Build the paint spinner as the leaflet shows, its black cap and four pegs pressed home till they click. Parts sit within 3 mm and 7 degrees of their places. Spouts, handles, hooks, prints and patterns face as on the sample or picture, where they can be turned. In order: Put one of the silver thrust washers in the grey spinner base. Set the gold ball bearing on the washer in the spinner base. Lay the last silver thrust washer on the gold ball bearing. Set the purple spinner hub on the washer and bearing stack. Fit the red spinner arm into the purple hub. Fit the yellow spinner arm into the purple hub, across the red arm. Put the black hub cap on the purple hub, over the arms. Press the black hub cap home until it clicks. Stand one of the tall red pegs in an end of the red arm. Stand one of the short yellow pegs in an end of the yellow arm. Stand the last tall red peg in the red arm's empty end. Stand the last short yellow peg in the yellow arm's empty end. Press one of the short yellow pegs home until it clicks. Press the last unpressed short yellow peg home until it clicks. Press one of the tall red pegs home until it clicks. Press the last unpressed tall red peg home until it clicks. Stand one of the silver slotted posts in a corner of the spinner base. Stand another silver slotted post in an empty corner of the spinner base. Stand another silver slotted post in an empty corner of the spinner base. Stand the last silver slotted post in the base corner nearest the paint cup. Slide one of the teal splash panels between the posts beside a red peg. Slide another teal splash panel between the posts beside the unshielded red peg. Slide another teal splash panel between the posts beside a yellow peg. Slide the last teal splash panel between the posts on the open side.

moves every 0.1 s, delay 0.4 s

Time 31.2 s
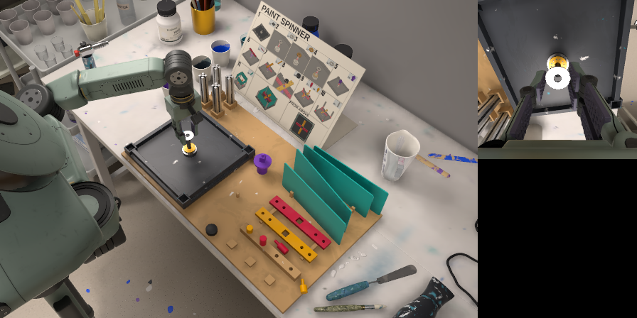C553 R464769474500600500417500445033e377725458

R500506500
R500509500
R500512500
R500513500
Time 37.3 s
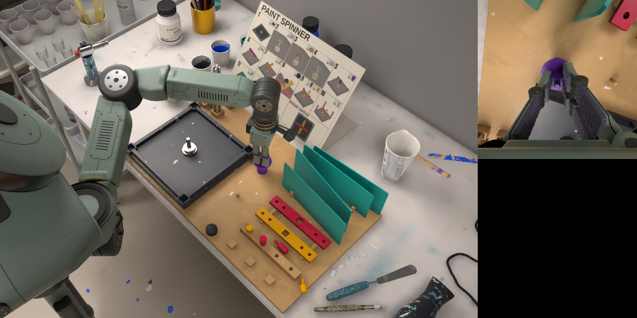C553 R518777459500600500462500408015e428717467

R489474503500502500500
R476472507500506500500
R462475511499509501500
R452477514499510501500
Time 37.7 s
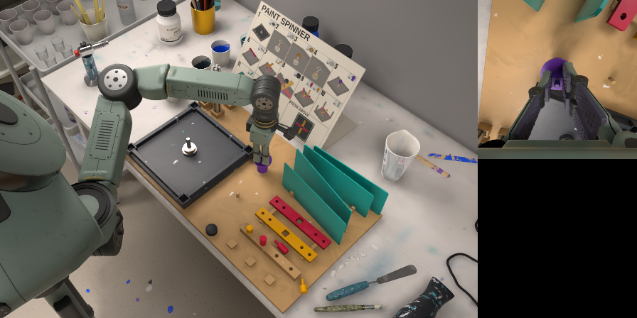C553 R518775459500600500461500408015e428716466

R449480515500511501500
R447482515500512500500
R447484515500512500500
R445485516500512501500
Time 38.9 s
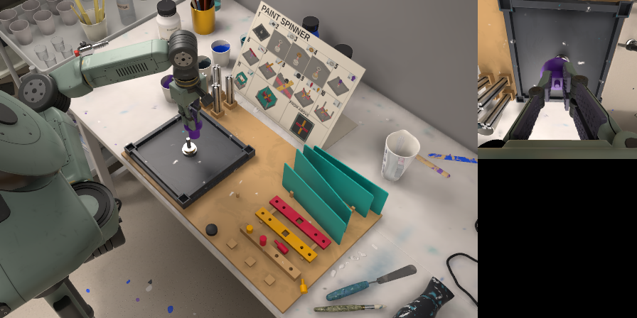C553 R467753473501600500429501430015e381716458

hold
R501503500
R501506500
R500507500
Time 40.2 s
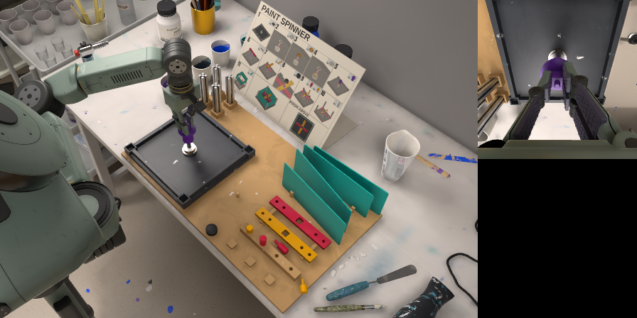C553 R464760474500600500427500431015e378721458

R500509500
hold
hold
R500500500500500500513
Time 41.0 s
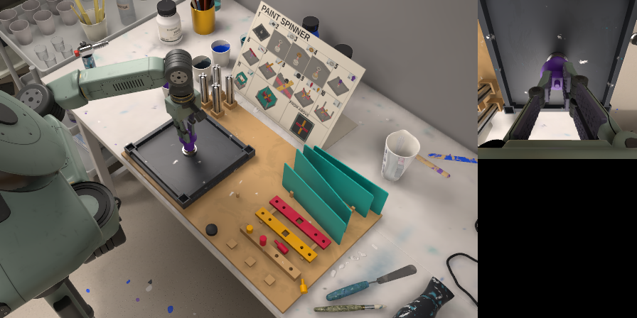C553 R464768474500600500427500431015e377725458

R500494500
R500487500
R501480499
R504478497
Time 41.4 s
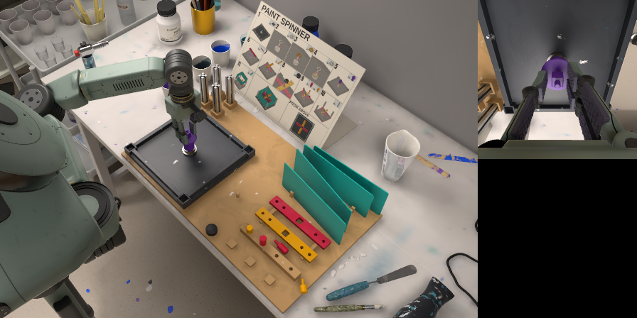C553 R464768474500600500427500431028e377725458

R514482489501500499500
R525491480501500499510
R536498471501500499500
R542503467501500499500
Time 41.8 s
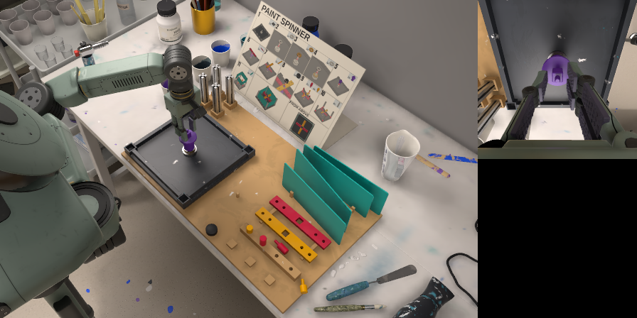C553 R464764474500600500427500431028e378722458

R544505464502500498500
R544507464
R544508464501500497500
R544509464501500497500
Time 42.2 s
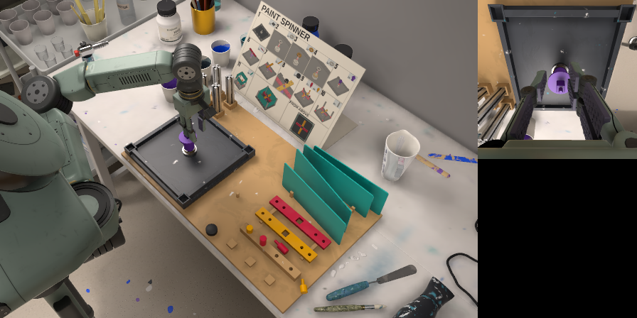C553 R473759467501600501427502431035e385718460

R544509464
R544509465501500498500e550500504
R544510464502500498500e553509504
R544510465502500497500e553508500
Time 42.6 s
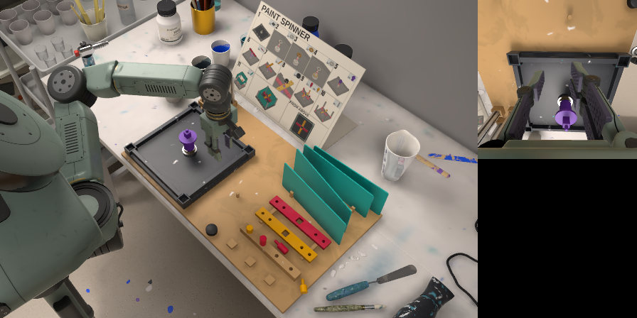C553 R492761453503600504427505431038e402714464

R544511464
R543511466501500497500
R542513466501500497500
R542514467501500497500
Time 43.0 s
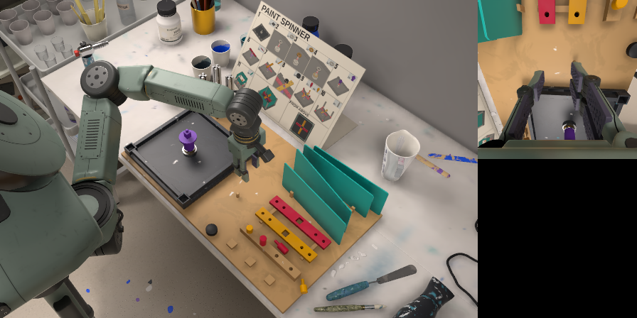C553 R510765438505600506428508432038e422713466

R537515470501500498500
R531516475501500498500
R519517485
R508514495
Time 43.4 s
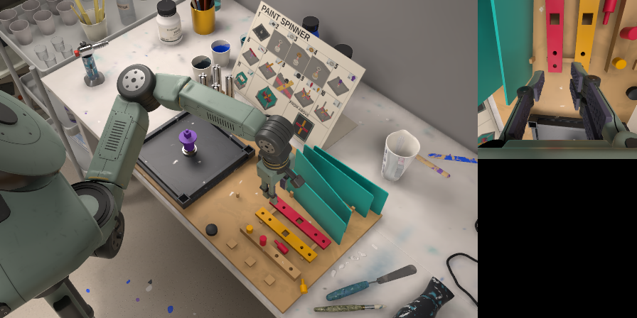C553 R528770424508599508428511432038e444714462

R502508500
hold
hold
hold
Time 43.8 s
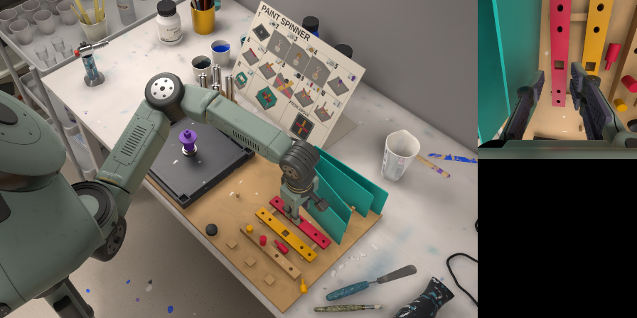C553 R541777413509599509428513432038e459716457

R500504500
R500508500
R500514500501500500500
R500517500
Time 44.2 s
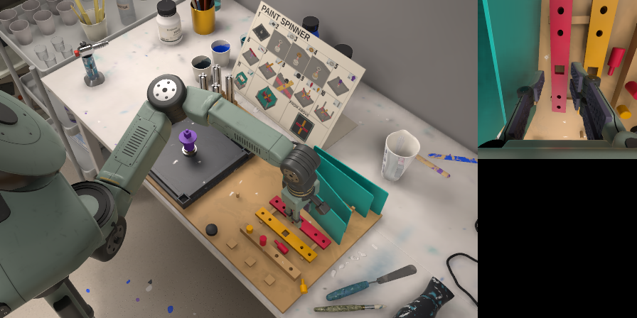C553 R541779413510599509428514432038e460717457

R500515500
R500511500
R500506500
R500503500
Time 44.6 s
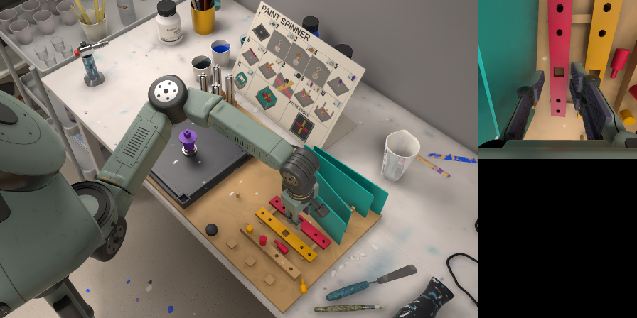C553 R541783413510599510428514432038e460718457

hold
R500501500500500500483
hold
hold
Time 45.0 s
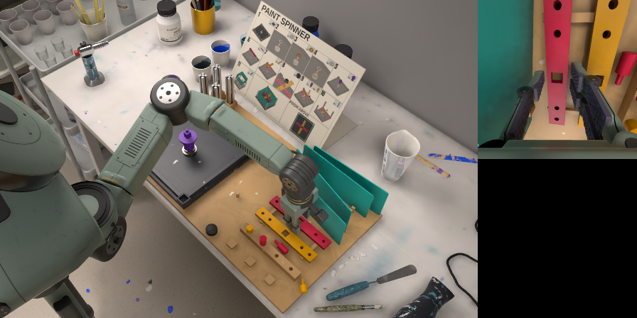C553 R541787413510599510428514432038e461720458

hold
hold
hold
R500499500
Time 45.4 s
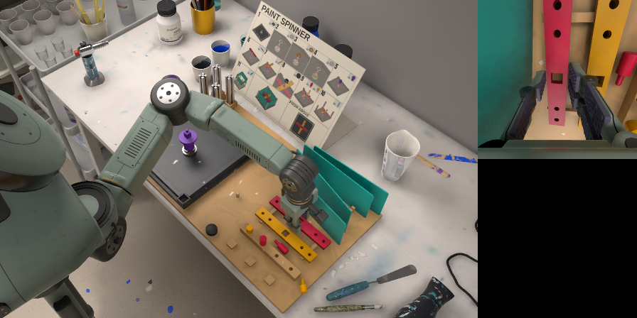C553 R541787413510599510428514432031e461720458

R500494500
R499487501
R496479504
R490475508
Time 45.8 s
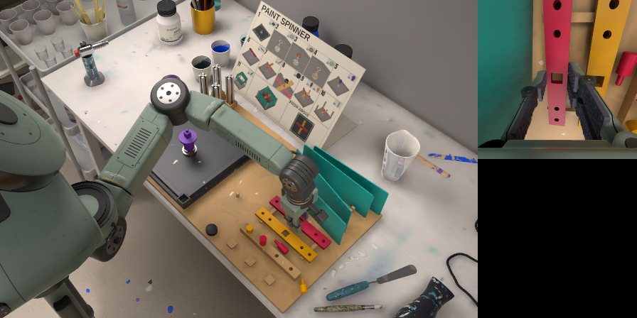C553 R541787413510599510428514432030e461720458

R479475516
R469475525
R463478530
R460481532
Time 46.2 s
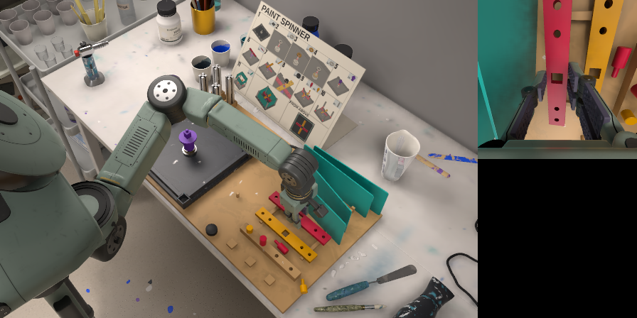C553 R540781414510599510428514432030e459718458

R459483533
R459484533
R458485533
R457486534
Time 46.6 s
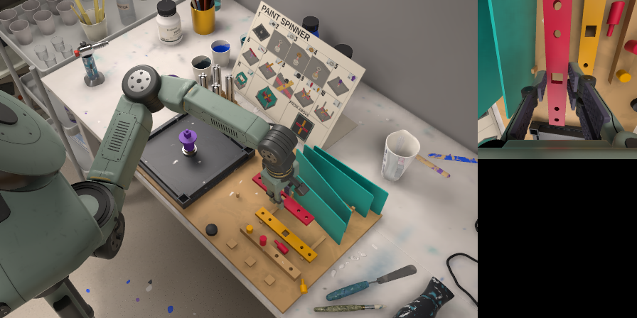C553 R527772424511599510428515432030e445713462

R458487534
R459487533
R458487534
R458488534
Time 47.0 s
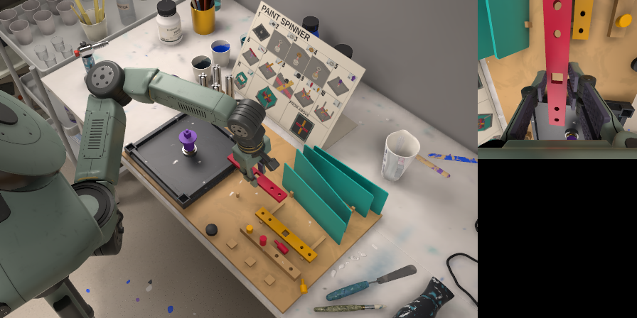C553 R510765438511599510428515432030e423713466

R458489534
R459490534
R457491535
R458493533e462507485
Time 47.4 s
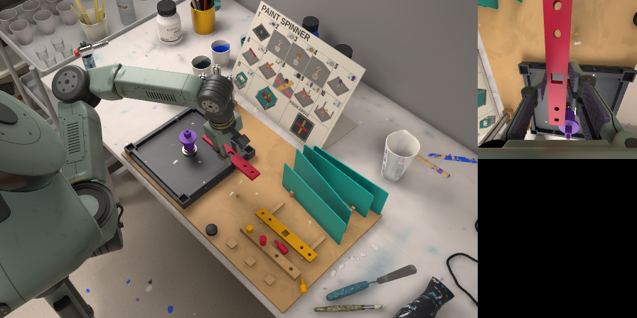C553 R493759451511599510428515432030e402715465

R463498530e465499482
R469503525e472499484
R480508516
R492511507
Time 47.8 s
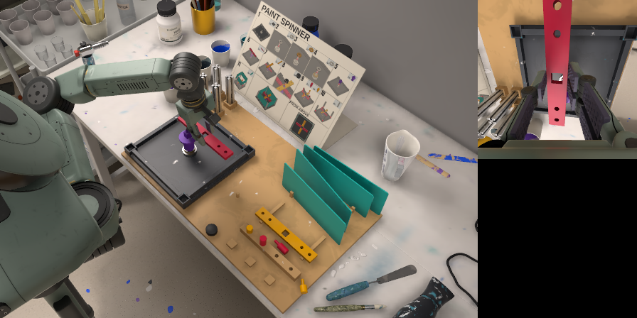C553 R475755465511599510428514432030e384720460

R498508502
hold
hold
hold
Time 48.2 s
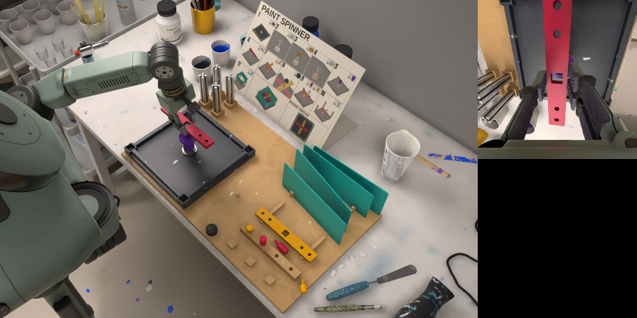C553 R464757474511599510428514432030e372721454

R501503500
R501506500
R500508500
R500508500
R500506500
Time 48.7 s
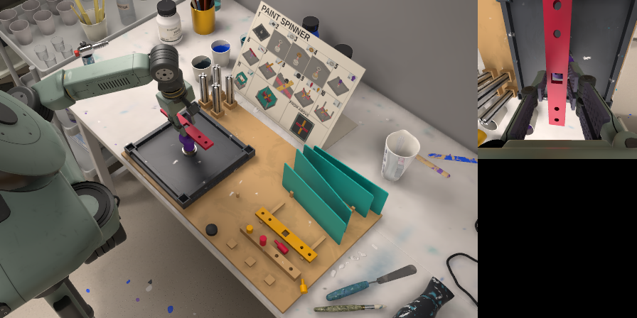C553 R464759474510599510428514432030e371722454

R500505500
R500505500
R500506500
R500511500
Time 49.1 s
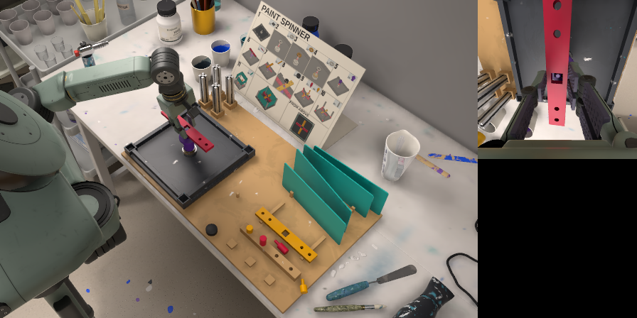C553 R464761474510599510428514432030e371723454

R500515499
R500511499
R500505500
hold
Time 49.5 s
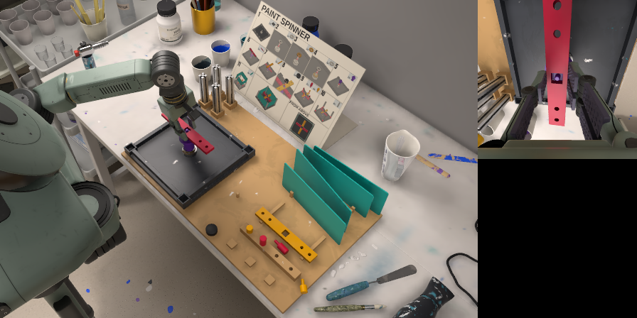C553 R464764474510599510428514432030e371724454

hold
R500501500500501500510
R500501500500501500508
hold
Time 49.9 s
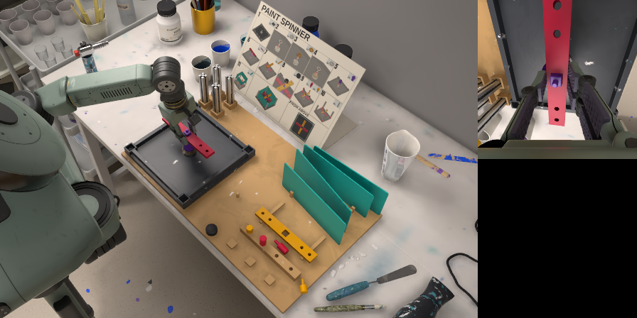C553 R464768474510599510428514432030e370727455

hold
R500501500
hold
R500498500
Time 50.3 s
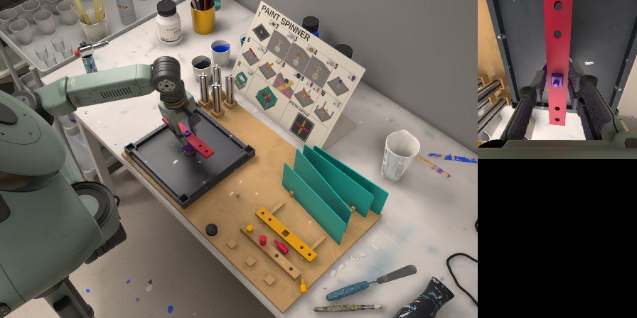C553 R464768474510599510428514432036e370727455

R500491500
R501483498
R504479496500500501500
R512482488499500502500
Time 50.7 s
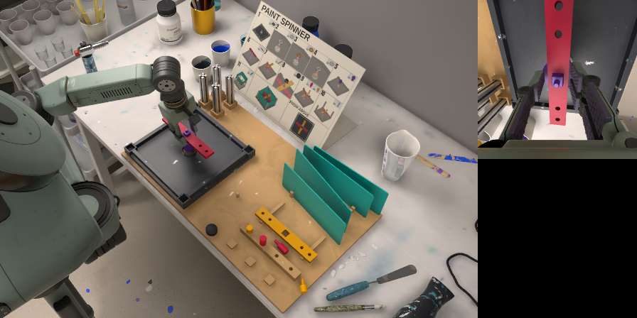C553 R464768474510599510428514432038e370727455

R523490477498500502500
R532498467497500503500
R538503460496500503500
R541506458496500504500
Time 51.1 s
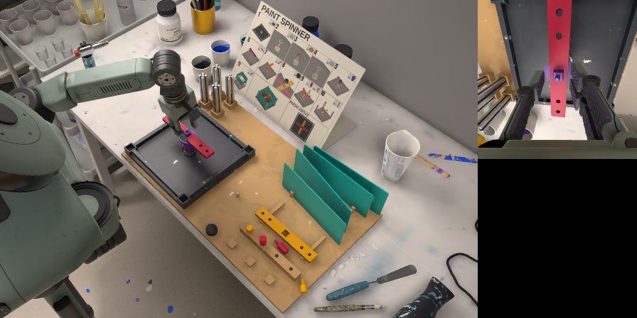C553 R465761473510599510428513432038e372723455

R541507458497500503500
R541508458497500503500
R540509458496500503500
R541510458496500503500
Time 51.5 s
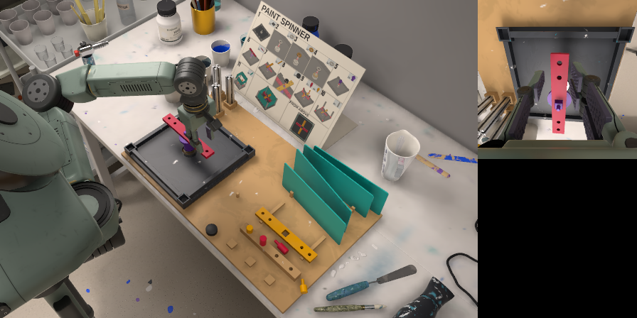C553 R479760459505600505427507432038e384717460

R540510459496500503500e558504505
R540510458496500503500e561512504
R541511458496500503500e561512499
R541513458497500503500
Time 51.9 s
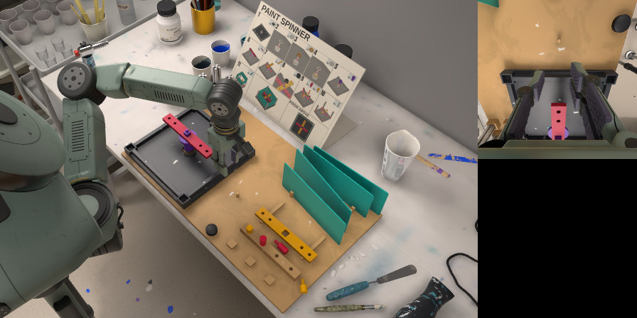C553 R496764442500600500427500432038e406712464

R540514459497500503500
R537515462497500502500
R534517466497500502500
R524517475497500501500
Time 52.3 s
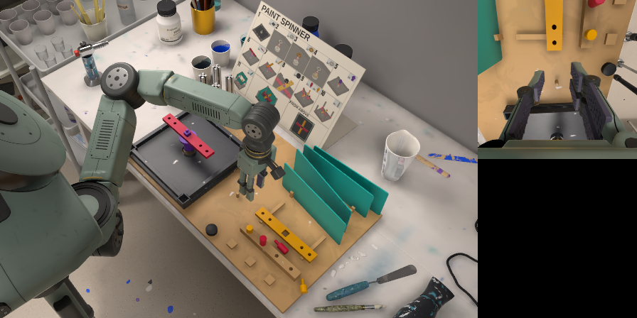C553 R513768425494600495427493432038e431714465

R513516486
R505512496
R501506500
R500502500500500500500
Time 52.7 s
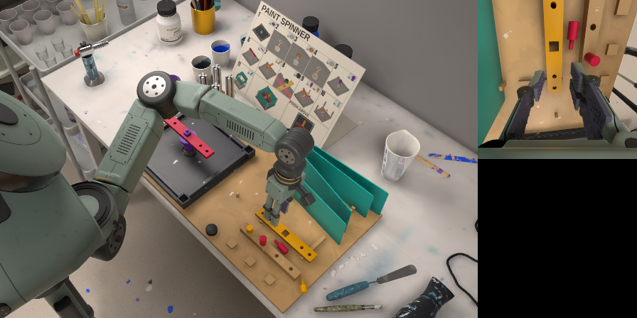C553 R528775410490599491428487432038e453717460

hold
hold
R500503501
R500507501
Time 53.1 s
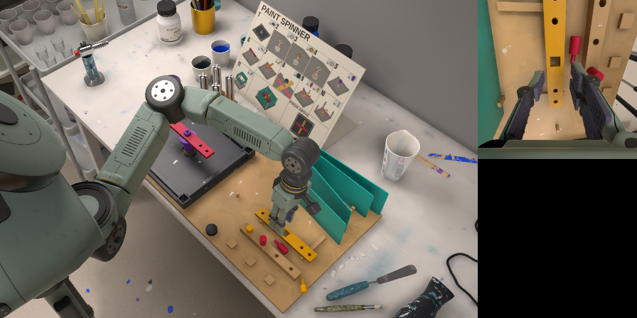C553 R530779407490599490428486432038e458719459

R500514500
R500518500
R499516500
R500511500
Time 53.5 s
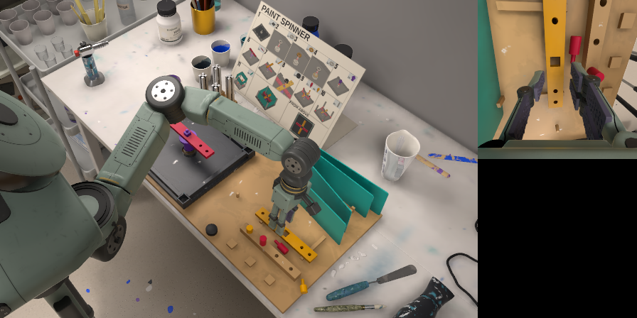C553 R530780407490599490428486432038e458720459

R500506500
R500503500500500500483
hold
hold
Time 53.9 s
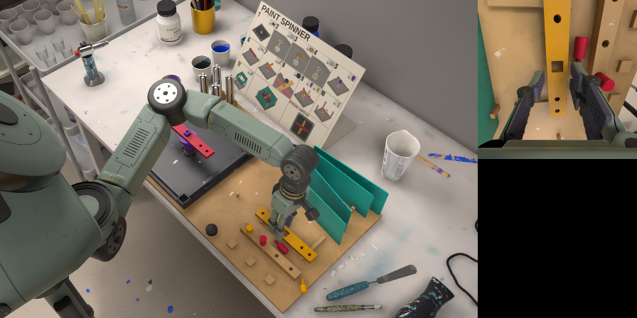C553 R530786407490599490428486432038e458723460

hold
hold
hold
R500499500
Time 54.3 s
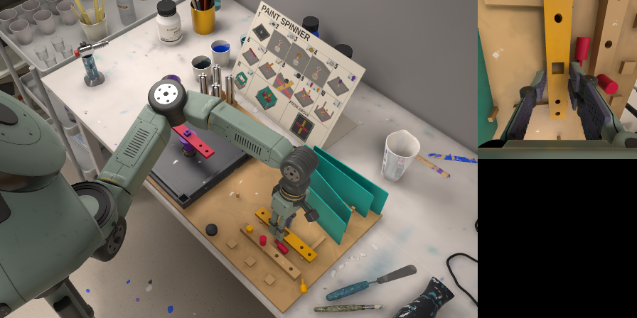C553 R530787407490599490428486432030e458723460

R500493500
R499486501
R495480505500497500500
R489478510500492500500
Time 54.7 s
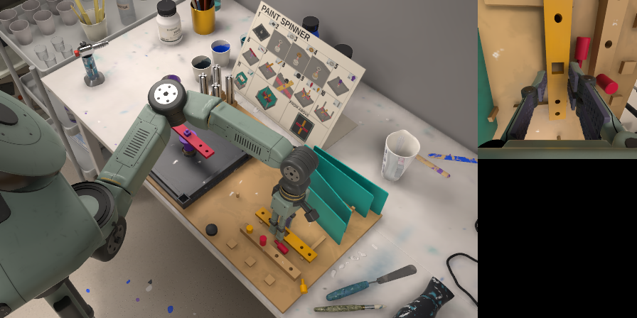C553 R530787407490599490428486432030e458723460

R479477521500485500500
R469478530500480500500
R462479537500475500500
R461481537500474501500
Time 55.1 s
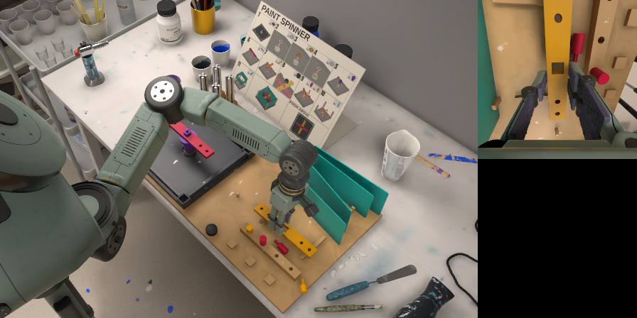C553 R528781409490599490430486430030e457721460

R460482538500473501500e442498509
R460484538500474501500e444508508
R459485540500473501500e442505503
R459485540500473501500
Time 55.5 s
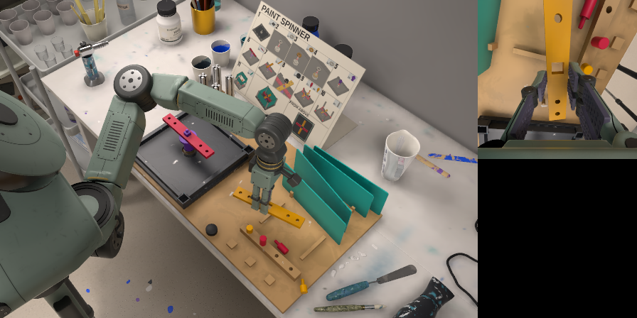C553 R515772421494599488454487412030e439715464

R460485539500473501500
R460486540500473501500
R459487540500473500500
R459487539500473500500
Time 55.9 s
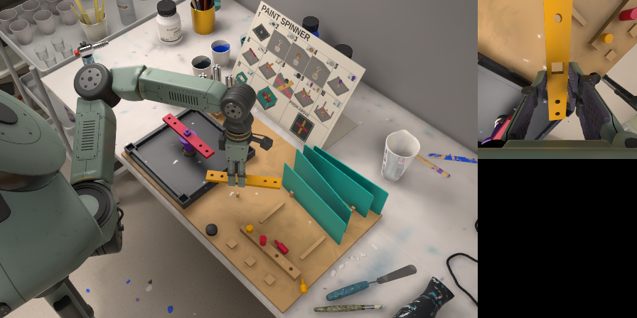C553 R498765437499599486490486401030e414716466

R459488540500473501500
R459490540500473501500
R464494536500476501500
R469498530501479500500
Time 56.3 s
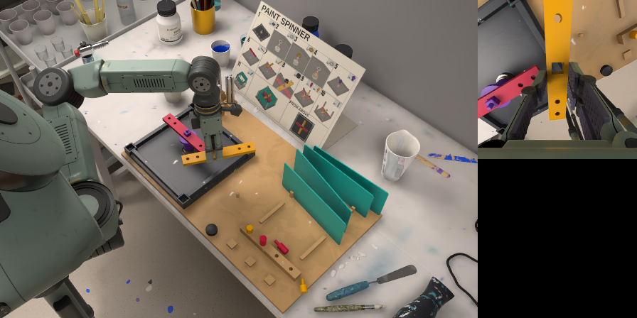C553 R481760453505599487528486405030e392713461

R480504520501487500500
R490508510500493500500
R497507504
hold
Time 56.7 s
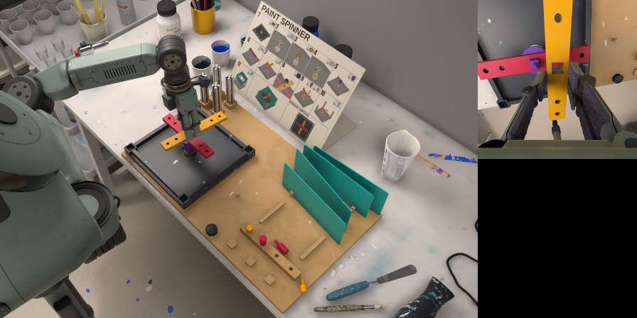C553 R465756468509599488561486422030e375712453

hold
hold
R501503499
R501507499
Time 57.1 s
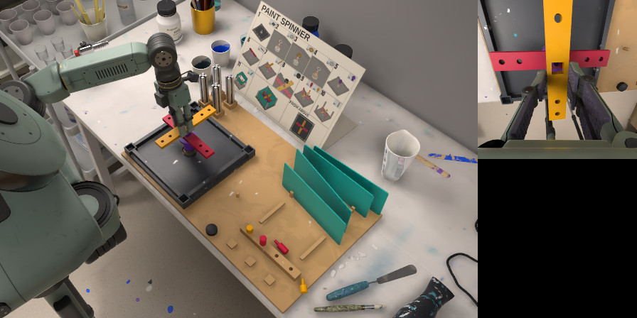C553 R461758472510599489568486428030e371713450

R500509500
R500508500
R500506500
R500505500
R500505500
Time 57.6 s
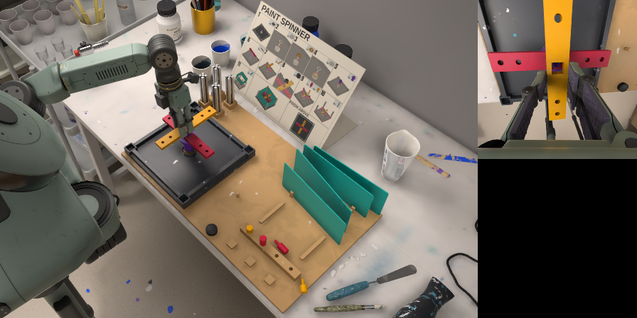C553 R461760472510599490568486428030e371714450

R500506500
R500506500
R500506500
R500504500
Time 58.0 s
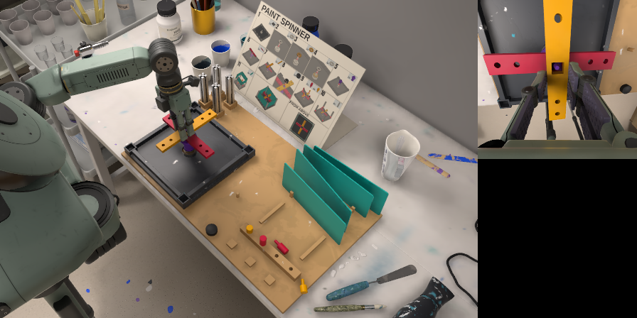C553 R461763472510599490568486428030e370715451

R500502500
R500501500
hold
hold
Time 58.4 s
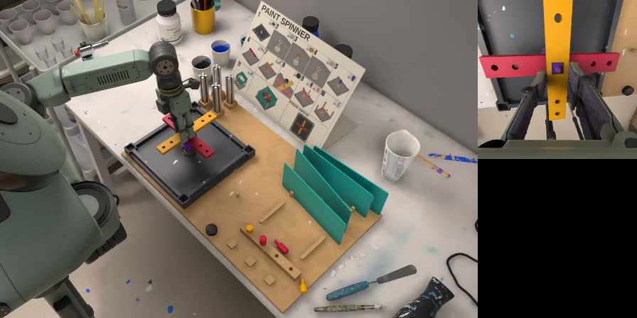C553 R461765472510599489568486428030e370716451

R500501500500500500510
R500501500500500500508
hold
hold
R500497500
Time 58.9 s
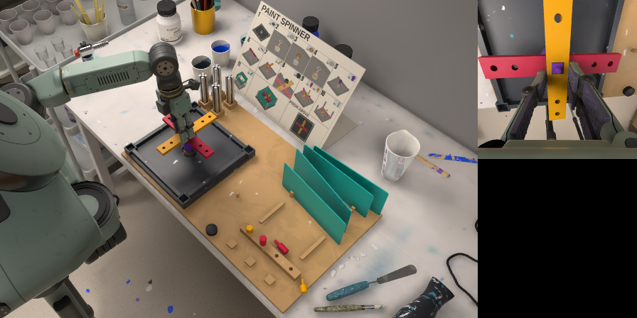C553 R461765472510599490568486428030e370716451

R500491500
R501484498
R501479495
R505483485500500501500
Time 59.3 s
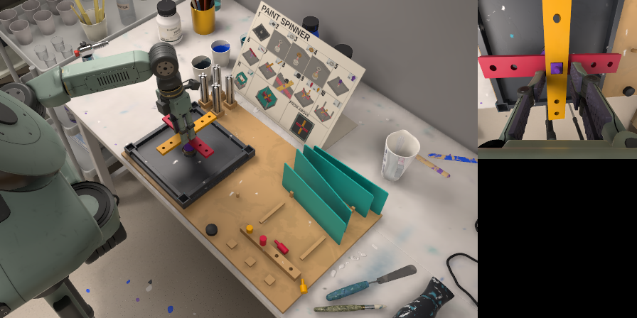C553 R461765472510599490568486428037e370716451

R510492471501500502500
R514503457502500502505e507497503
R517509449502500502500e510505509
R517514446502500502500e515504511
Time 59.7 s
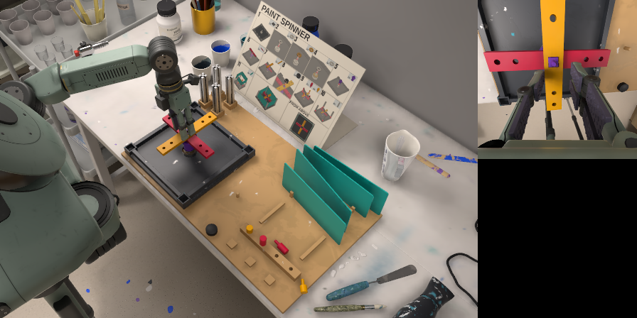C553 R461759471510599490568486428038e370714450

R517516446502500502500e521506515
R517517446502500502500e528502516
R518518446502500502500e536503519
R518519447502500502500e544501518
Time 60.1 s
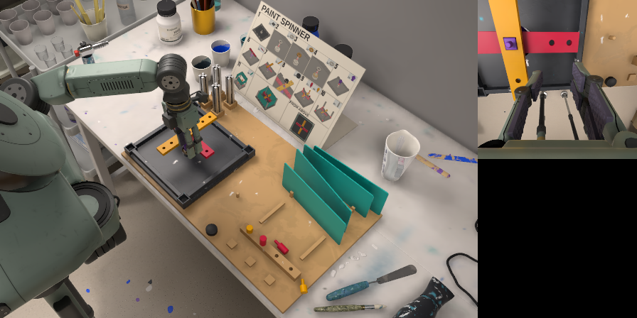C553 R468760453507600493568490428043e373712451

R517520448502500502500e550505519
R517522450502500502500e556505518
R515524455501500502500e555503513
R511523468501500501500e545512511
